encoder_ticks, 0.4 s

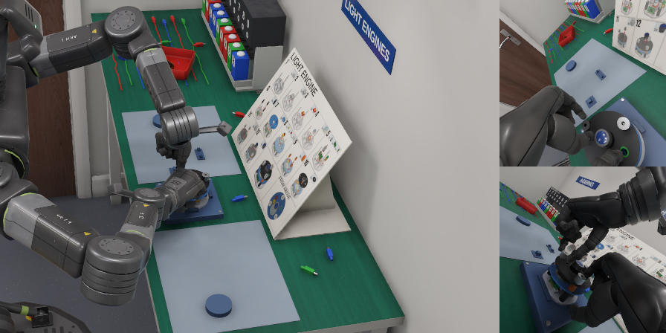R joints 111 58 -120 131 -2 -24 91, 465 -72 61, 36 40 -84, 56 63 54, 29, tips 15 17 124, 15 77 125, 7 44 75, -10 40 66, -21 39 60. L joints 119 -2 -107 85 103 -111 165, 461 11 85, 0 1 -100, -8 -100 -1, 12, tips 15 -28 125, 15 -66 125, 7 -43 73, -10 -40 66, -22 -39 59. Torso joints 178. Base. Camera 163 -1469 1246, 24 76 -60, 97 -25 8
3307,2706,686,3539,2025,1780,3083,29,15,17,124,15,77,125,7,44,75,-10,40,66,-21,39,60,3406,2031,827,3011,3215,782,3924,12,15,-28,125,15,-66,125,7,-43,73,-10,-40,66,-22,-39,59,178,0,0,2048

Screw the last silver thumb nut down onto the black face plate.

3309,2702,680,3537,2030,1780,3081,26,15,17,124,15,71,125,6,44,75,-10,41,66,-21,39,60,3405,2030,826,3011,3214,783,3923,5,15,-33,125,15,-61,126,7,-43,74,-10,-40,66,-21,-39,60,178,0,0,2048
